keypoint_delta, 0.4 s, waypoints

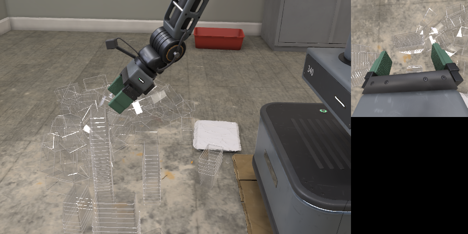R -144 367 846, -69 71 -13, -18 1 98, 94. Camera 681, 1 44 90, 100 -2 0

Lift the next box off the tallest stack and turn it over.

R465541493487486497487486497
